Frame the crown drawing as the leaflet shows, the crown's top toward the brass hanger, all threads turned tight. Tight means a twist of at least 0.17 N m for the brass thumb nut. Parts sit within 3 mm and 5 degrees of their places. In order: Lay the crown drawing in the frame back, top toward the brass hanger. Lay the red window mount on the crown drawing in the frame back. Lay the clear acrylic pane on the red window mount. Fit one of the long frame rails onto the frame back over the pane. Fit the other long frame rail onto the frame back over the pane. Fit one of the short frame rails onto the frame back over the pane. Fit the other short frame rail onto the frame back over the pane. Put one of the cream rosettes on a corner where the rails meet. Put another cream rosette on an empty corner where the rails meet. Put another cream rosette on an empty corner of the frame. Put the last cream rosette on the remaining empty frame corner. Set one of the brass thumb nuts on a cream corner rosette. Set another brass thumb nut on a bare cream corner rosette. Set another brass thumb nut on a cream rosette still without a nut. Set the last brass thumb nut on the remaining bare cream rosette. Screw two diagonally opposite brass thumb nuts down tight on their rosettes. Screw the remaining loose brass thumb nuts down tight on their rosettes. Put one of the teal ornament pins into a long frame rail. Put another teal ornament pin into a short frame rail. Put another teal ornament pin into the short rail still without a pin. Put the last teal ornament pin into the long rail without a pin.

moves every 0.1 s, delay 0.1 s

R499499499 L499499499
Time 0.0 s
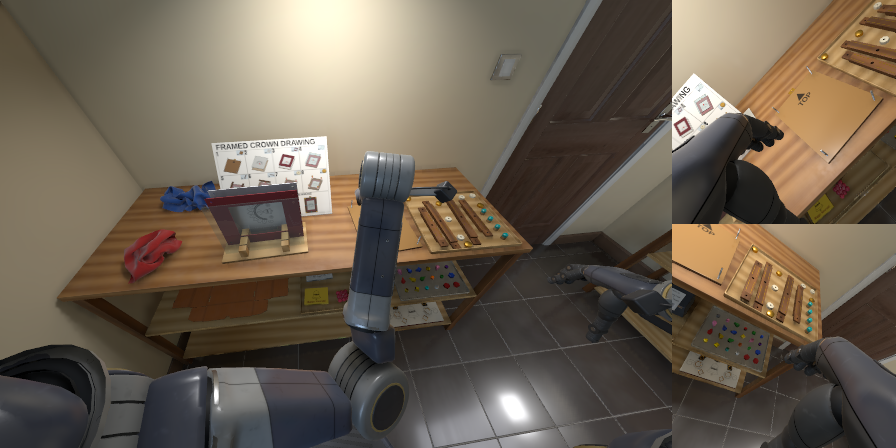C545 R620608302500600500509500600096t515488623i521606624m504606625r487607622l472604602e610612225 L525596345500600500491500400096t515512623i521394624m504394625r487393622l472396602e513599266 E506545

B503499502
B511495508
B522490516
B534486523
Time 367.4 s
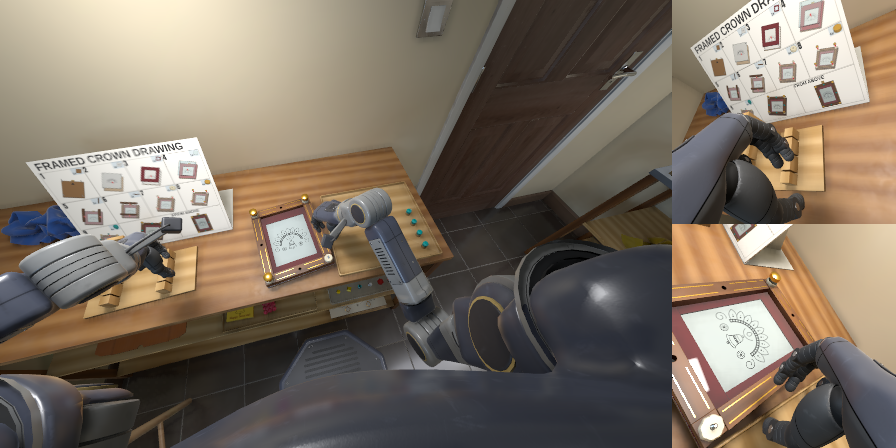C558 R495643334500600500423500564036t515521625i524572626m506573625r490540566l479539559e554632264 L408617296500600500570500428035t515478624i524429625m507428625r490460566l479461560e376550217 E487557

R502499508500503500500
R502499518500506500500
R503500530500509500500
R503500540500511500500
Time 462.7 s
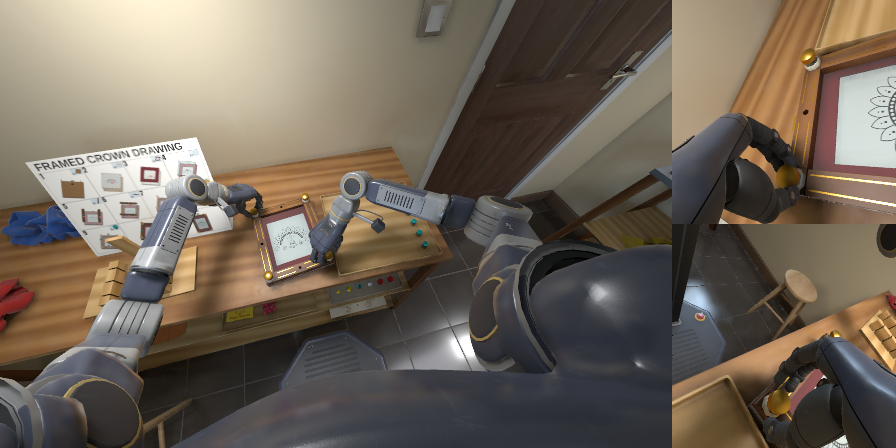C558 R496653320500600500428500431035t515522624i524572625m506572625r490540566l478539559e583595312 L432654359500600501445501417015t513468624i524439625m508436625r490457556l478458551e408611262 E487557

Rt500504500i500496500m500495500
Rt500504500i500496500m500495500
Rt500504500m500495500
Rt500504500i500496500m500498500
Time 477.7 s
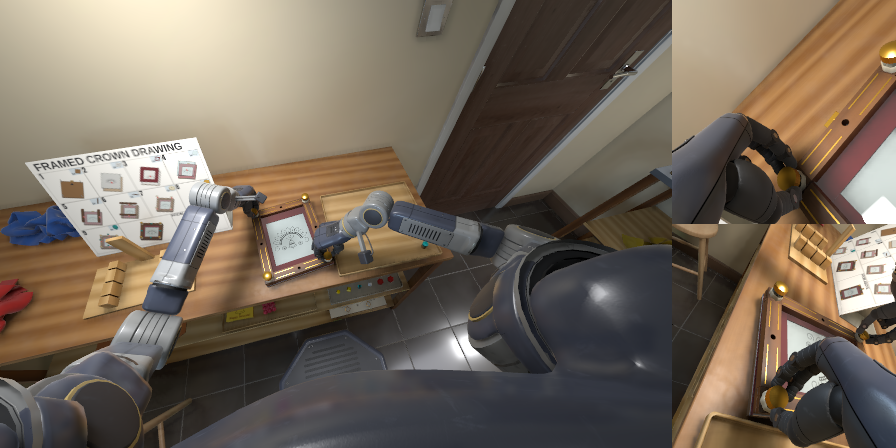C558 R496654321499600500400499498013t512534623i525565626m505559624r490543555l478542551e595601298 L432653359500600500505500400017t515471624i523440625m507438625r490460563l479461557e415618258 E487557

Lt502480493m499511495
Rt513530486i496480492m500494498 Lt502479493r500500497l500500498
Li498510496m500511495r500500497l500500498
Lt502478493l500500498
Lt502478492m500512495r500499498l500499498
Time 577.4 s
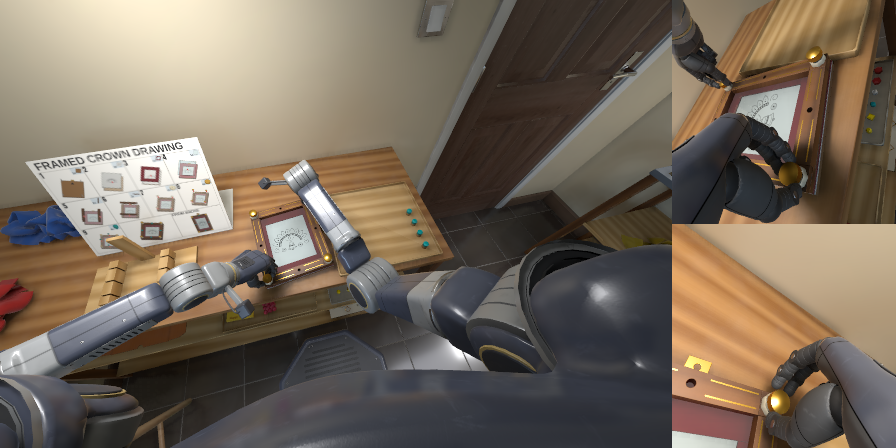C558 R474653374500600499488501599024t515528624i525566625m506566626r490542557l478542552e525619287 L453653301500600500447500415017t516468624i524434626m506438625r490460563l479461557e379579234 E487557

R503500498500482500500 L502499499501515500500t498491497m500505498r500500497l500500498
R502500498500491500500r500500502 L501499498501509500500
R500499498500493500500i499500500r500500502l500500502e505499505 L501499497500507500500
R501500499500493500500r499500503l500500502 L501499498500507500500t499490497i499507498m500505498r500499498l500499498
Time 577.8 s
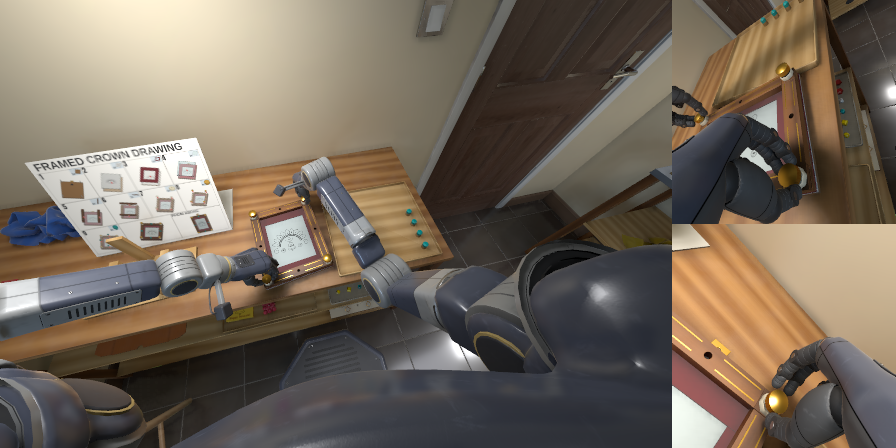C558 R473653374500600500452500588025t515526624i525567625m506567626r491540561l479539554e531621289 L453653301500600501422501437017t516469624i524436626m506438625r490460560l479460554e378557251 E487557

R502500500500493500500r499500503l500501504 L501499500500506500500e518464535
R501499499500493501500r500500502 L501499501501506501500e521468534
R501499499500494501500r500500502 L501499500501506501500t498491497r500499499l500499499e523472531
R501499499500494500500r500500502l500500502 L502499499501507500500e518480523
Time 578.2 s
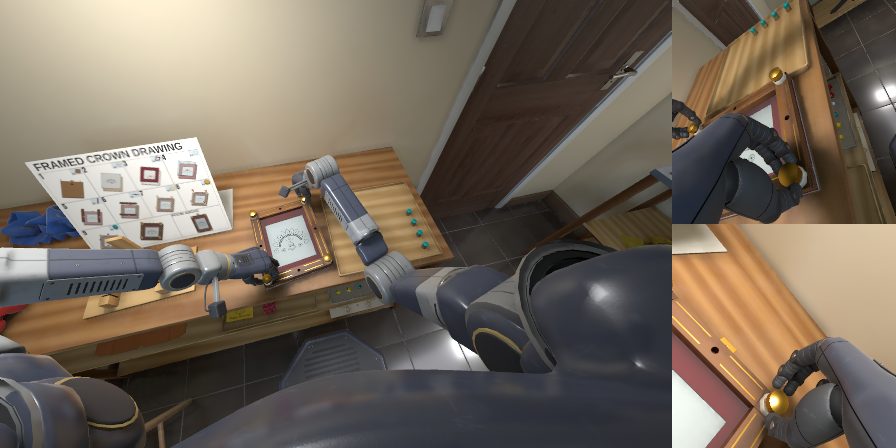C558 R473653374499600500441499581025t515527624i524567625m506567626r490540564l479539558e533620291 L453653301500600501416501445017t517468624i524435626m506438625r490459557l478459552e384545264 E487557

R501499499500493500500 L502498499500507499500e511489513
R501499499500493500500 L501499498499507500500t496490497m500503499r499499499e505496506
R501499499500493500500 L501499498499507500500
R501499499500493500500 L501499498500506500500e504497505
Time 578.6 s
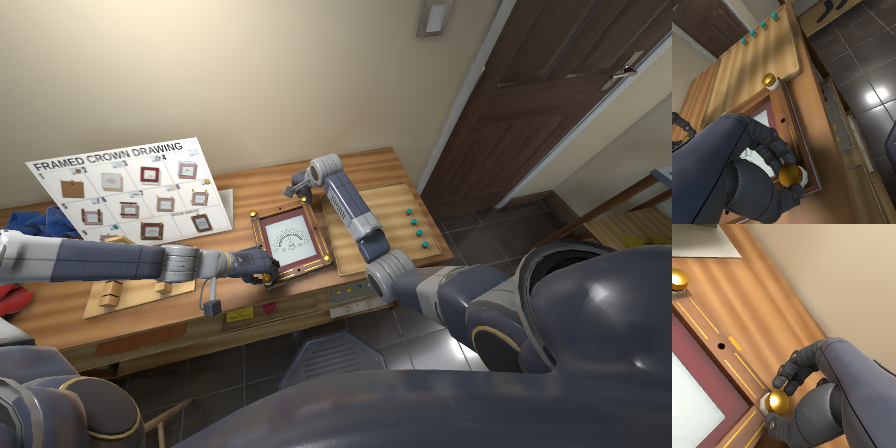C558 R474653374499600500435499576025t515527624i524567625m506567626r490540566l478539560e534620292 L453653301501600501412501452017t517469624i524435626m506439625r490458557l478458551e388540269 E487557

R501499499500493500500 L501499498500506501500e503498504
R501499499500493500500 L501499498500507501500t495490497m501503499r500499500
R501499499500493500500 L501499498500507500500
R501500498500482500500 L502499498500517500500e507498509
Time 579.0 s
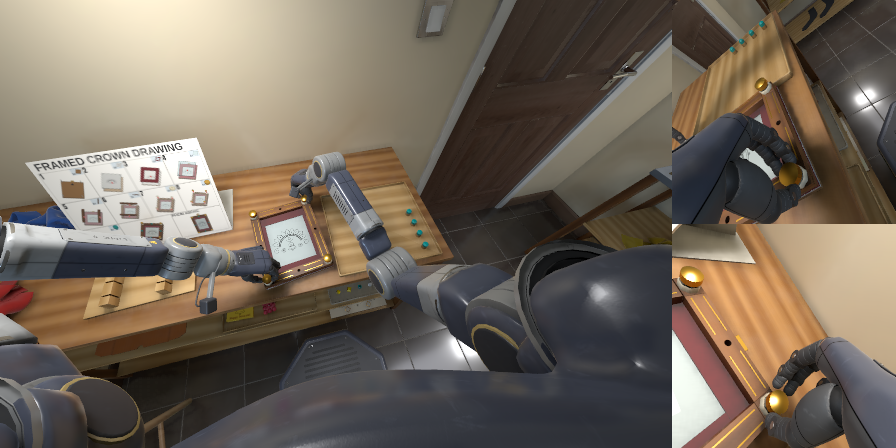C558 R474653374499600500426499567025t515527624i524567625m506567626r490540566l478539560e534619294 L453654301500600501408500462016t514468624i524435626m506439625r490458556l478458551e389539271 E487557

R501500498500463500500 L502499497500533500500e513499516
R501499500500453500500t500505500i500496500m500494500 L502499497499542500500e512505517
R502498500500453500500 L502499496499542500500e507513513
R501498499501460501500t500505500i500499500m500494500 L500499497500535500500t501494499i499507498m500501500e502518508
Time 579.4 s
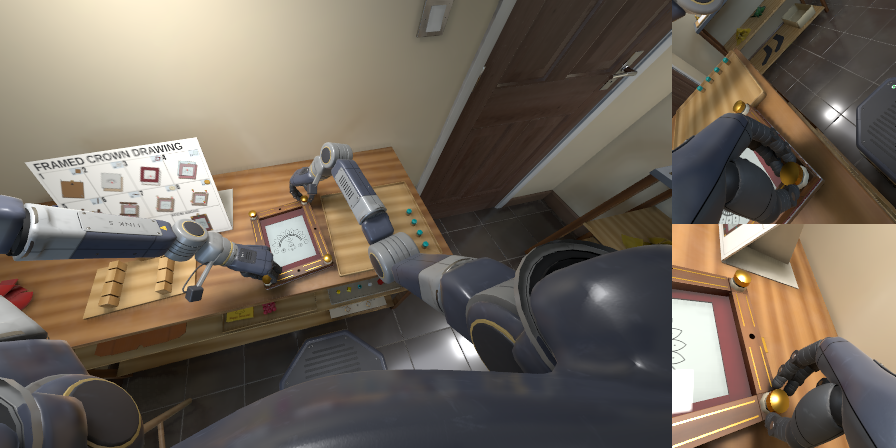C558 R473653374500600500404500526024t515527624i524566625m506566626r490540566l478539560e535613302 L453653301500600501400500502015t512467623i524434626m506440624r490457556l478458551e393539276 E487557

R501499498500489501500t500504500i500500499m500494499 L499499497500508500500t501498500i500503499m500499500e487521490
R501499497500522500500t500501500i500497499m500499499 L499499497500477501500t501502500i500499500m500498500e476515473
R501499496500541499500t501504499i499494499m500498499r500500499l501500499 L500499497500459500500t501503500i500498500m500497500
R501499497500547500500t502508497i499492499m500497498r500500497l501500497 L500499498500453499500t501505500i500497500m500496500
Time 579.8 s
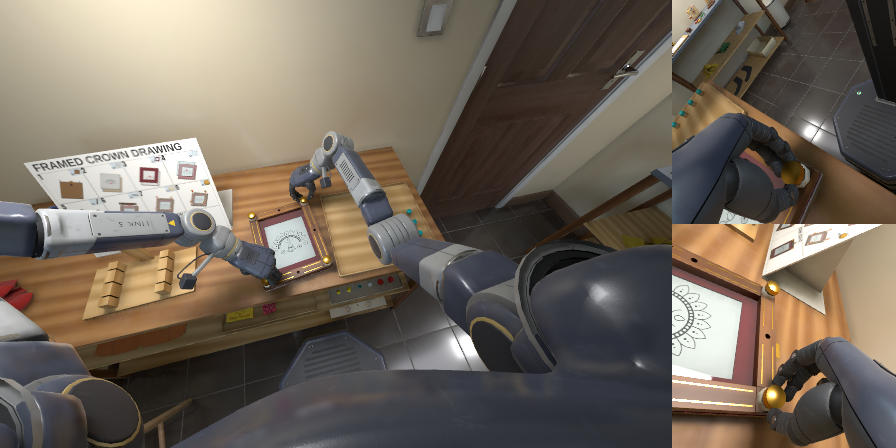C558 R473653373499600500400499502017t514532625i524568626m506560626r490540566l478539560e534609305 L453653300500600500402500522015t512467624i524433626m506440624r490457556l478458551e389546271 E487557

R500499499500549500500t503511496m500494497 L501499499500451499500
R500499500500549500500t504511497m500493497r500500497 L501499501500450500500i500499500
R500499500500549501500r500500497l501500497 L501499501500451500500m500498500
R500498500501550501500 L501499500501451500500e499515502
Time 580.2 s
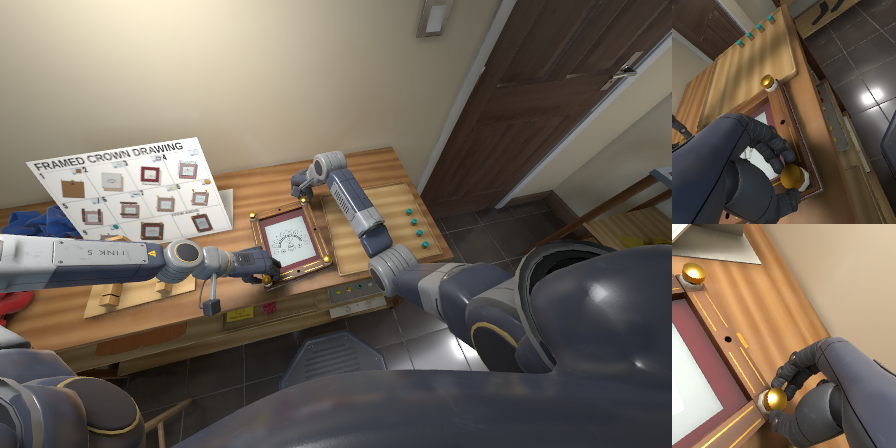C558 R474653374500600499424501566016t512532624i524564626m506561625r490540563l479539557e535619294 L453653301501600500411501454024t513472624i524430626m506436624r490457556l478458551e386542267 E487557

R500498500501550500500t506511497m500496498r500500497 L501500500501451500500e489539491
R498498499500549500500m500499500r500501497l500500498 L500501498500451500500t504499500i500503499m500499501r500501503l500501502e487557486
R497498500500549500500t508511497i499495498m500501501l500500498 L500500497499451500500i500508500m500503501r500503510l501503509
R497497501501549500500m499500500r500501497l500500498 L501500499499451500500i500507500e508564503
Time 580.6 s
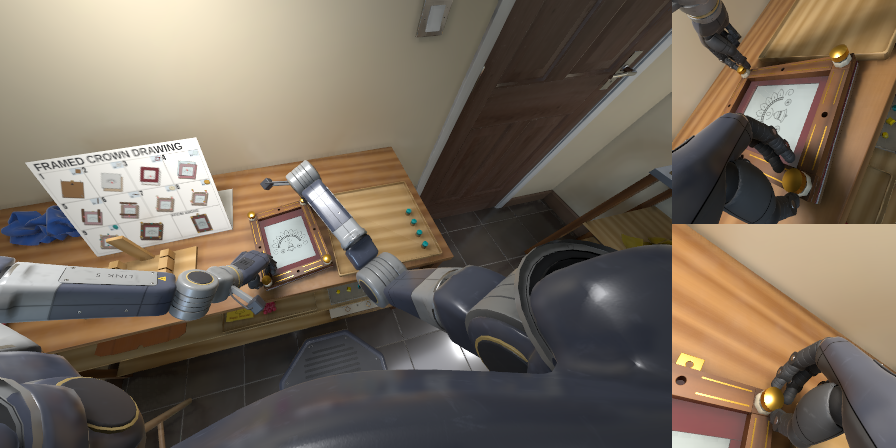C558 R474653374499600499488501599012t511533624i524564626m506556623r490540560l479539555e527619290 L453653302501600501465501406027t510475624i524431626m506434624r490457556l478458551e383556264 E487557

R498497501501537499500m500499500l500501498 L501500499500464501500t502499500i500506500m500505500
R499497501501517499500t506508498i499495499m500498499r500501498 L501500499500483501500i500507499m500505500
R500497500501505500500t502506499 L501500499i500507499m500505500
Rt502507498r499501499l500501499 Li500501500m500505500
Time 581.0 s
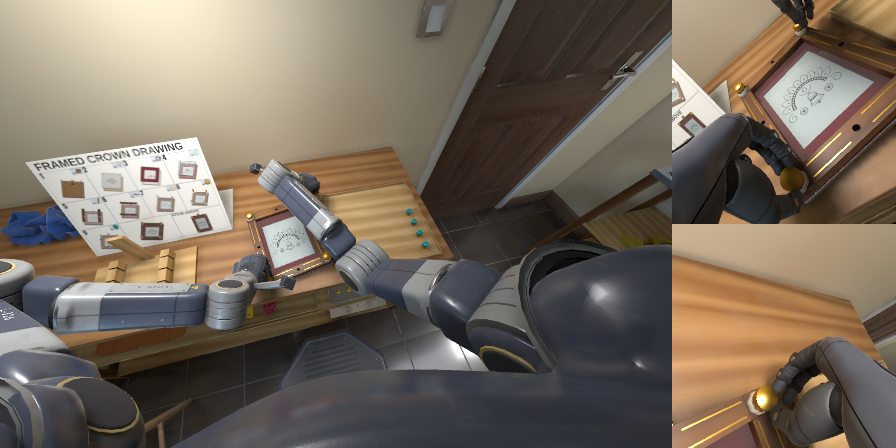C558 R474653374500600499546501589006t514537623i523559624m506555623r490541557l479540552e517612294 L453653301501600501524501403021t515475624i524439626m506439625r490460566l479461560e386576265 E487557

R499497501m500499500r499501499 Lm500506499
R499493501t502507498i500497500m500498500l500501499 Lt501495500i499504499m500502499l500500499
R500486501 Lt501491498i499507498m500503498r500499498l500500498
R500483501r500501500 Lt501487497i498509497m500504497r500500497l501500497
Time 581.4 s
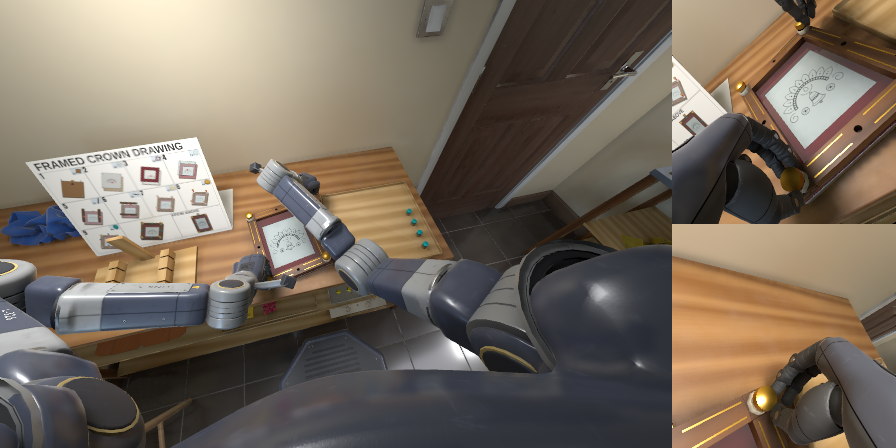C558 R474653373500600499547501588003t513538623i523559624m506554623r490542556l478541551e517611294 L453653301500600501524501403019t515475624i524439626m506442626r490460566l479461560e386576265 E487557

R500487499t502504499i500498499m500499500 Lt501490498i498507498
R500492499500485500500t501500500i500501500m500501500r500500501l500500501 Lt501493498m500503498r500500497l501499497
R501496499500463500500t500490502i500508501m500509502r500500503l501498502 Li499507498r500500497
R502499499500449500500t499481503i501514502m500516502r500498508l501498505 Ll500500498
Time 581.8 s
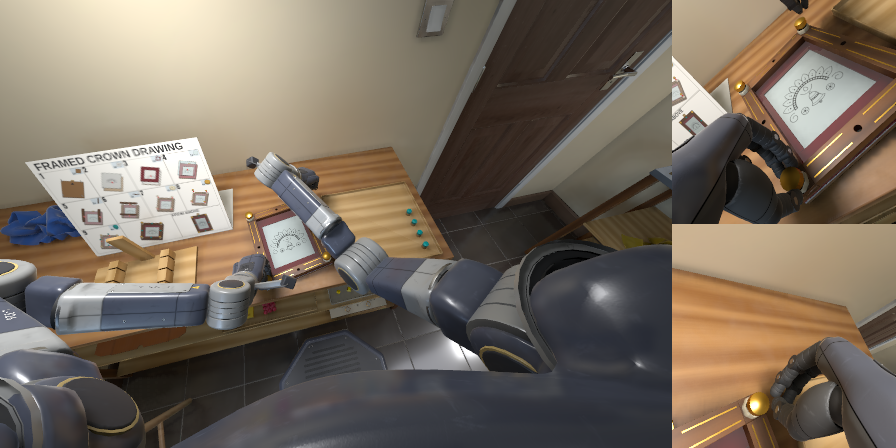C558 R474647374499600500539501592000t516543621i523556624m506553623r490543556l478542551e518612294 L453653301501600501524500403018t515473624i524440626m507442625r490460563l479461557e386576265 E487557

R502499499501446500500t499480503i501514501m500517502r500498508l501498507 Lr500500497l500500498
R501499499501447500500
R501500499501447501500i500504500r500499503 Lt501491498r500499497l500499498
R501500500501450501500l500500502 Lt501489498i498508497m499505498l500499498
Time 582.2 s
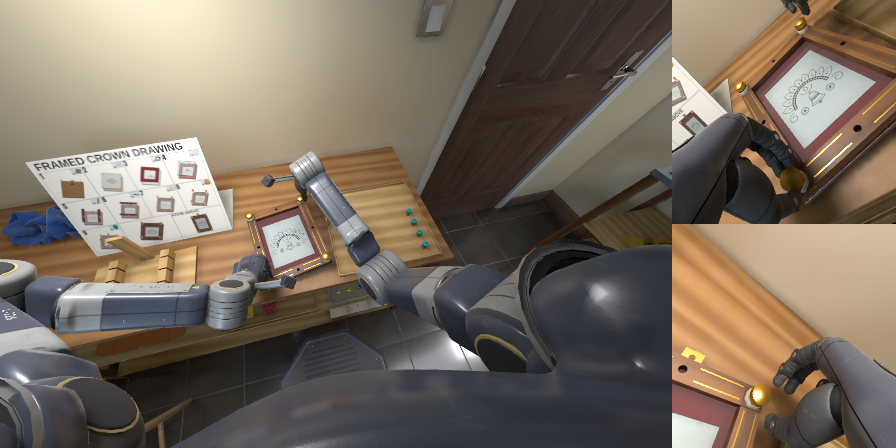C558 R473647374500600499464501593032t515524625i524570625m506571626r490541564l479539557e530619291 L453653301500600501524501403018t515474624i524440626m507441625r490460560l479460554e386576265 E487557

R502499500500458501500r500500501 Lt501491499m499504499r500499498
R501498499500471500500 Lt501493499i499507498m500503499r500499498l500499498
R501499499500486500500
Li499506498r500499499
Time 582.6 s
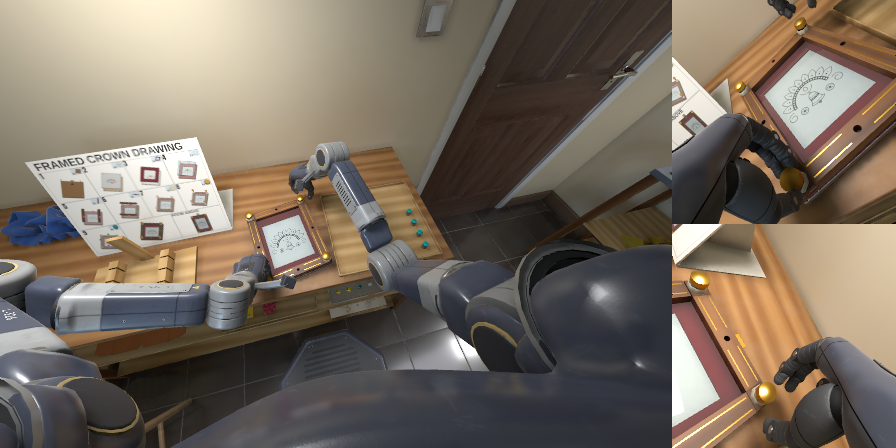C558 R473647374500600500417500555035t515522625i524572625m506572626r490540566l478539559e534617297 L453653301500600501524500403018t514474624i524440626m506442625r490459557l478459552e386576265 E487557

Lt502491498i498507498r500498499l500499500
Lt502490497m499504498
Lt502489497i498508497
Lt501491498
R501500499 Lt501493499i499507498m500503499
R501501499
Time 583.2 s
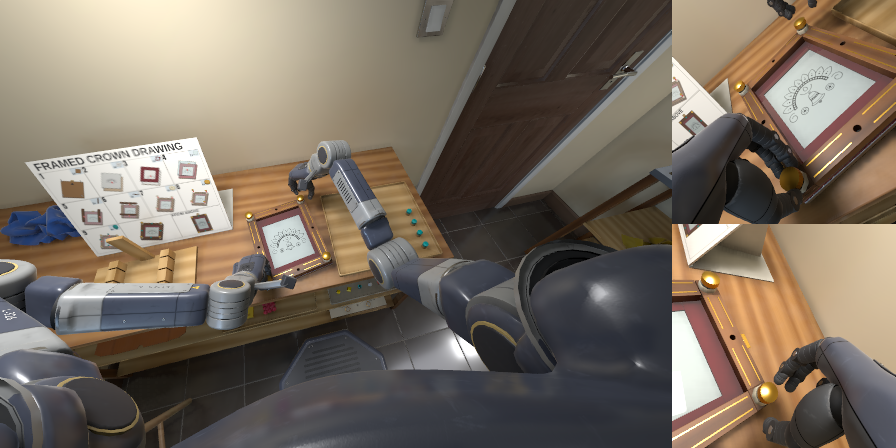C558 R474647374500600500415500552035t515522625i524572625m506572626r490540566l478539559e534616298 L453653301500600501524500403017t514473624i524440626m506442625r490457556l478458551e386576265 E487557

hold
hold
hold
R494501500
R489504501
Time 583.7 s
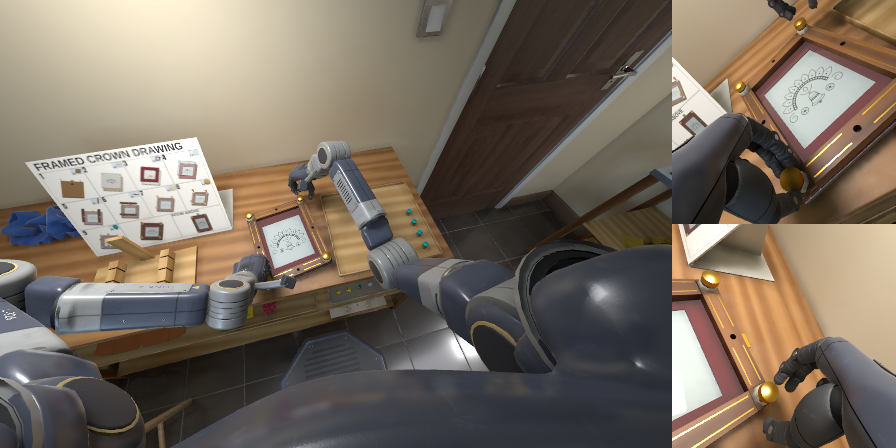C558 R474648374500600500415500553035t515522625i524572625m506572626r490540566l478539559e534616298 L453653301500600501524501403018t514473624i524440626m506442625r490457556l478458551e386576265 E487557

R491508500501501500500
R495510500
R498510499 Lm500502499
R500507499
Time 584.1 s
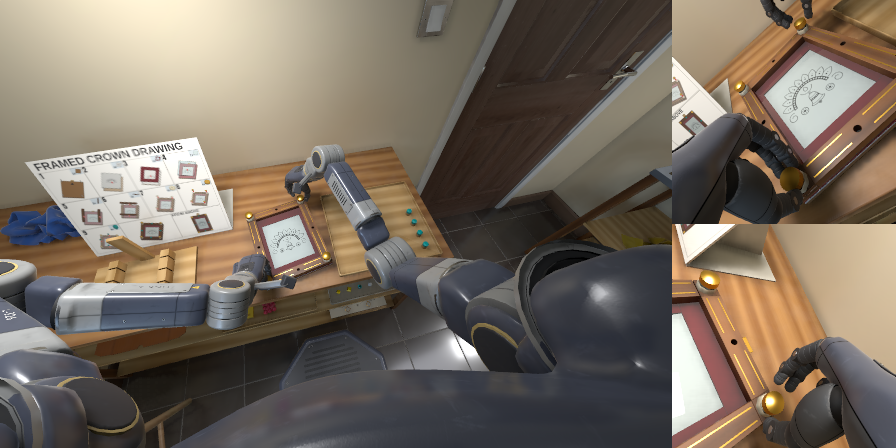C558 R470651374500600500415500553035t515522625i524572625m506572626r490540566l478539559e533616298 L453653301501600501524500403018t514474624i524440626m506442625r490457556l478458551e386576265 E487557

hold
hold
R501499499t500506500i500496500m500495500
Ri500495500m500494500
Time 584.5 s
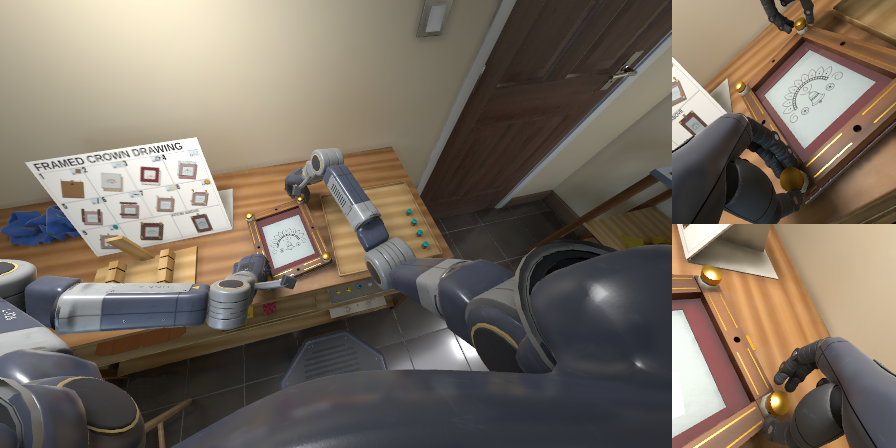C558 R470653374500600501415499553035t515522625i524572625m506572626r490540566l478539559e533616298 L453653301500600501524500403018t514473624i524440626m506441625r490457556l478458551e386576265 E487557

Rt500506500i500495500
Rt500506500i500495500m500494500
Rt500501500i500495500m500494500
Ri500495500m500494500
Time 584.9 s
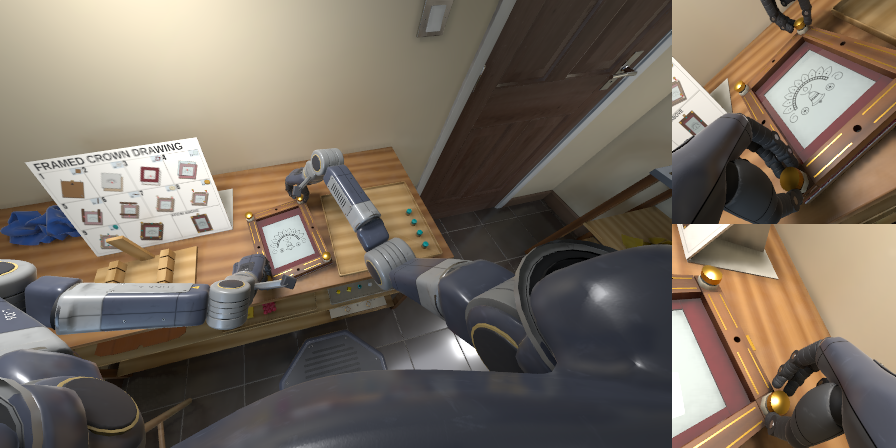C558 R470653374500600501415499553024t515527625i524566625m506566626r490540566l478539559e533616298 L453653301500600501524501403018t514473624i524440626m506441625r490457556l478458551e386576265 E487557

Ri500494500
Ri500494500m500500499
Rt500503499i500499500m500498499
Rt501508498i499498499m500496498r500500499
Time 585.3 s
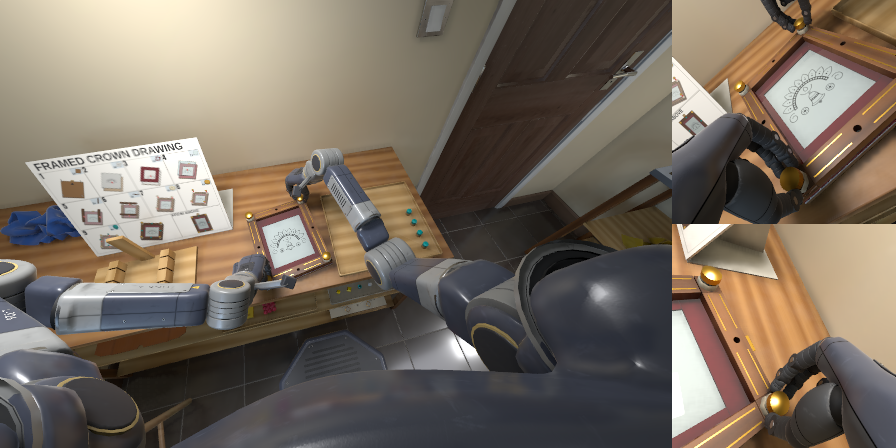C558 R470653374500600501415499553020t515526625i524561626m506562626r490540566l478539559e533616298 L453653301501600501524500403018t514473624i524440626m506441625r490457556l478458551e386576265 E487557

Rt501512497i499497498m500494498r500500497l501500497
hold
Rt501510498m500494498r500500497
Ri499496499r500500497l501501498
Rl501501498
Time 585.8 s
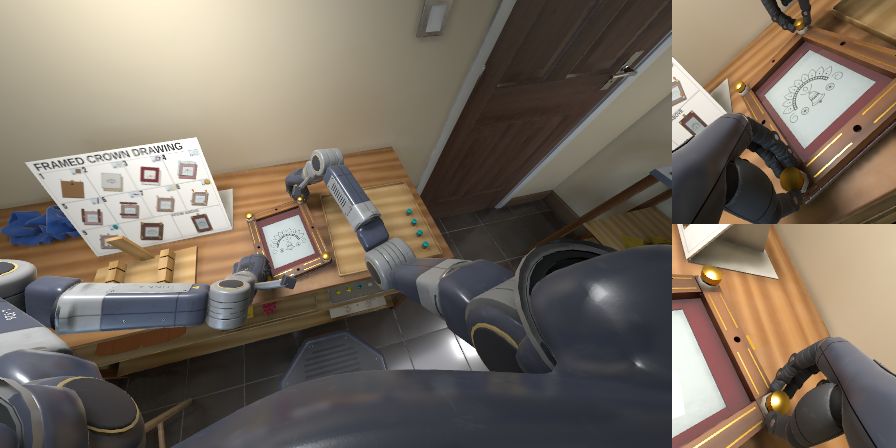C558 R470653374500600501415499553018t515528625i524561625m506562626r490540562l479539556e533616298 L453653301500600501524500403018t514473624i524440626m506441625r490457556l478458551e386576265 E487557

hold
Rr500500497l500500498
Rt500508498m500495498r500500498 Lt501494499i499505498m500501500
R502499499t500503500i500499500m500498500r500500499l500500499 L502499498t500498500i500502500
Rt500499500i500501500m500501500r500500502l500500501 L503500497t500501500i500499500m500499500
R502499499t500498500i500502500m500502500 Lt500502500i500498500m500498500
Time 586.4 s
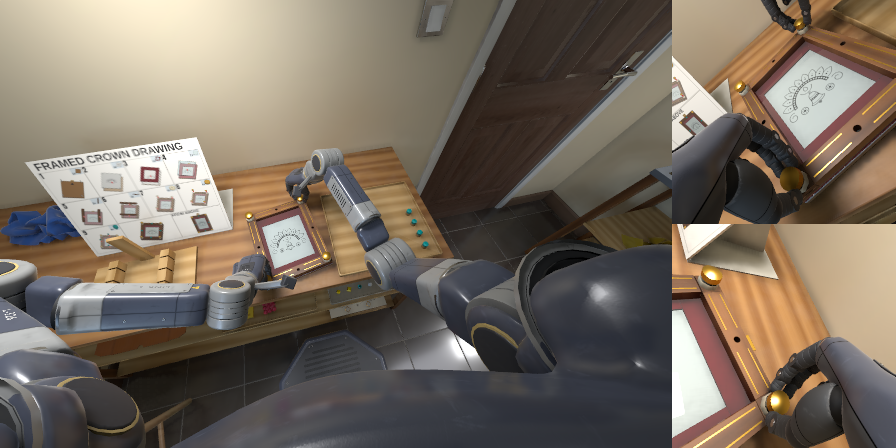C558 R470653374500600501415499553019t515528625i524562626m507562626r490540559l479540554e533616298 L453653301500600501524501403019t514474625i525439626m506441626r490457556l478458551e386576265 E487557

R502499499500497500500t500507498i499497499m500496498r500500506l500499506 Lt500504500i499497500m500497500
R502499499500484500500t501517496i499491498m499491497r500500503l500499503 Lt500505500i500496500m500496500
R501499499500473500500t502519495i499489497m499489496r500501499l500501500 Li500491499m500491499r500502503l501502502
R501499500500480500500t502520494i498488496m499488495r500500497l501501497 Lt501500500i500493499m500491499l500501503
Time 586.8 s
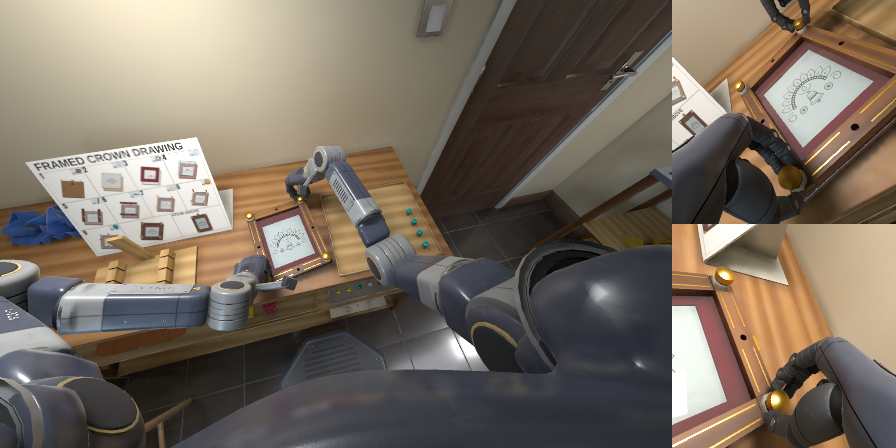C558 R470653374500600500408500539017t516530624i524562626m506562626r490540564l478539558e533615300 L454653300501600501524500403027t514478624i524435626m506436626r490457556l478458551e386577265 E487557

R501499499t500522493i498488496r500500497 Lt501498500i499496499m500494499r500502507l500501504
Rt499524491i497487495m500489495r500500497l501501498 Lm500499500r500500504l500501503
Rt499526490i497486495m500488495l500500498 Lt500494500i500505500m500504501r500501507l501502506
Rt499529489i497484494m500487494r500501497l500500498 L501499499t500494500i500505500
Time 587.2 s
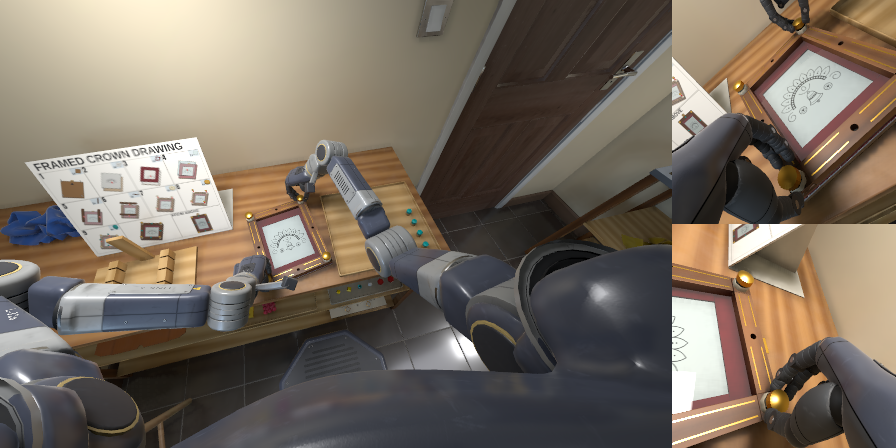C558 R470653374500600501404500528016t517530624i524562626m506561625r490541560l479541554e533612303 L454653300501600501524500403032t515476624i523429625m506429625r490459562l478460555e386577265 E487557

Rt499529488m499486493r500501497l500500498 Li500505500m500505500
R501499499500499500500l500501498 Lt500495500i500505500m500506500
Lt500501500i500505500m500506500
R501499499t499529488r499501499l500501499 Lt500501500i500505500m500505500
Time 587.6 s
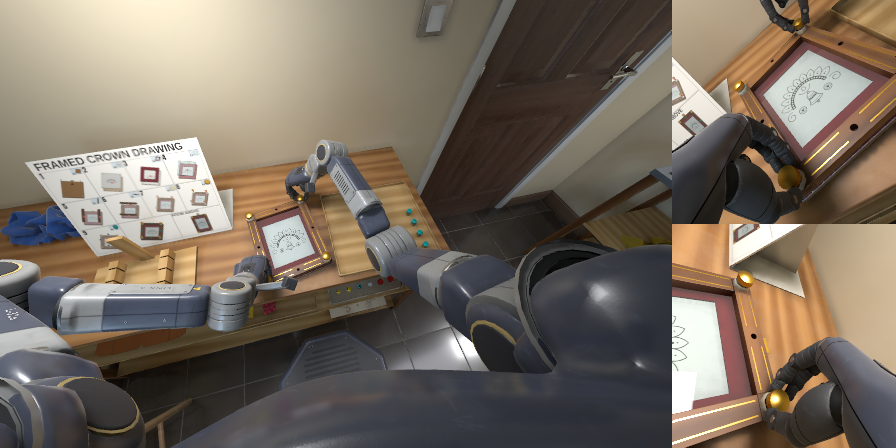C558 R470653374500600500404500528015t517531624i524562626m505560625r490541557l479541552e533612303 L454653300500600501524500403021t515472625i524436626m506436626r490460566l479461560e386577265 E487557

Lt501494498i500503499m500503498r500500499
Lt502481494i499507497m500507496r500500497l500499498
Lt503470489i498511495m500511494l501500497
Lt504469488i497513495m500513494r500500497
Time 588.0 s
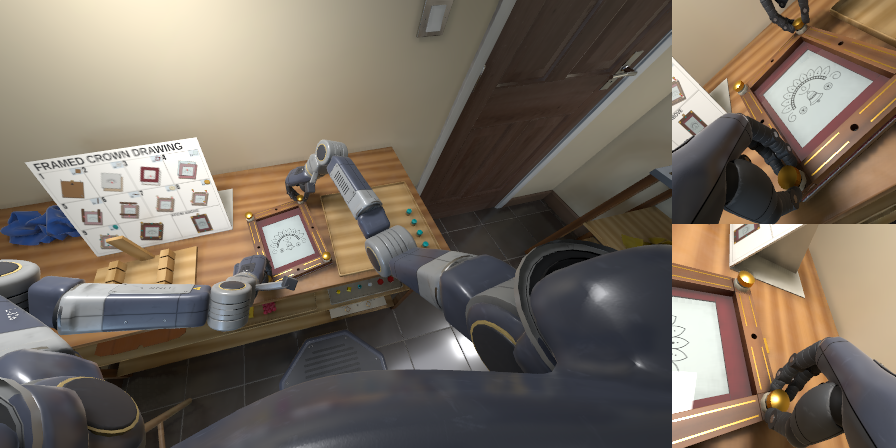C558 R470653374500600500404500528015t517531624i524561626m505560625r490542556l478542551e533612303 L454653300500600500524500403018t515470624i524438625m506438625r490460565l479461559e386577265 E487557

Rt498529488i497483494m501486494r500501499 Lt504471489r500500497l501499497
Lm499513494r500500497l501500497
Li498514495r500500497
Lr500500497l500500498
